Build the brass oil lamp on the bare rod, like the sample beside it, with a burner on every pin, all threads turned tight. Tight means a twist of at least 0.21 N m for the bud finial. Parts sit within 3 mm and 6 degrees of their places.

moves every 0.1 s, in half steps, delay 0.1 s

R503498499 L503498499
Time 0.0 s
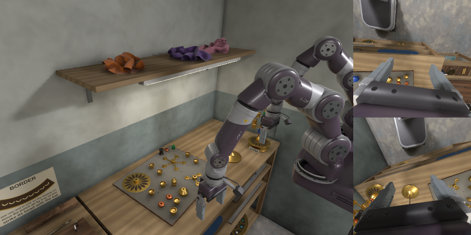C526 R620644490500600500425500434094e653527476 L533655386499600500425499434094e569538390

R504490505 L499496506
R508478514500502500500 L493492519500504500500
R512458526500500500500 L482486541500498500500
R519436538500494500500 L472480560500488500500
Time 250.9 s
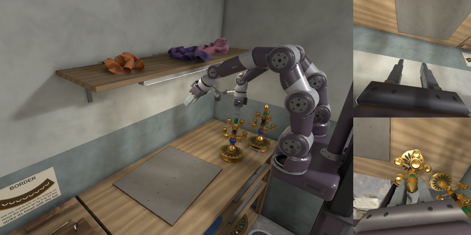C526 R593637543500600500530500595031e642540515 L517599504452579538437499423045e595532440

R503500499500500500513
hold
hold
R501498498
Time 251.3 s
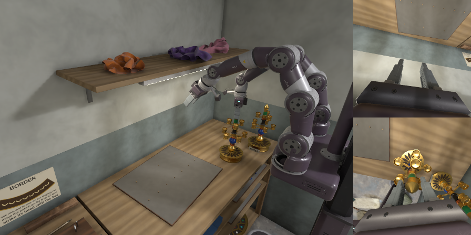C526 R593637543500600500530500595044e642540515 L517599504452579538437499423045e595532440

R501498498500492500500
R501498498500454500500
R501498498500412500500
R503498499499388502500e495494504 Le499502502
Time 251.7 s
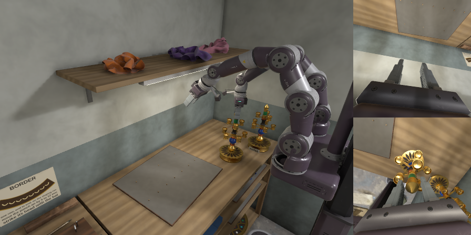C526 R593637543500600500499500600044e642540515 L517599504452579538437499423045e595532440

R503498499499384502500
R503498499500384500500
R501500498500382500500
R501498498500384500500
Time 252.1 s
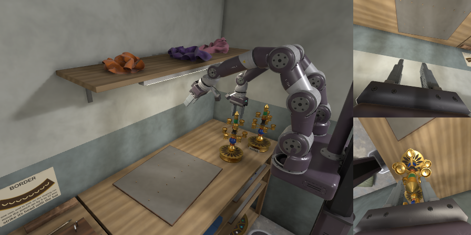C526 R593637543500600500425500567044e642539515 L517599504452579538437499423045e595532440

R503498499500384500500
R503498499499384502500
R503498499499384502500
R503498499500382500500
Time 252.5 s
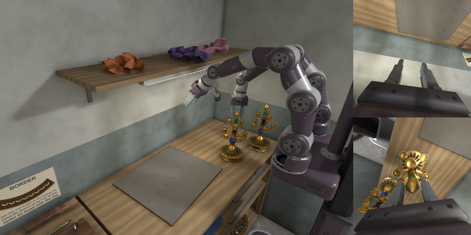C526 R593637543499600500401499490044e642539515 L517599504452579538437499423045e595532440

R503498499500382500500
R501500498500384500500
R501500498500384500500
R501498498500384500500
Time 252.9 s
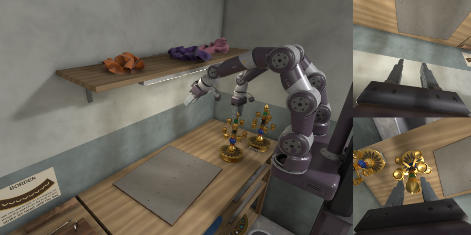C526 R593637543500600500441500419044e642539515 L517599504452579538437499423045e595532440

R502498501500384500500
R502498501500384500500
R503498499500384500500
R501498498499384502500
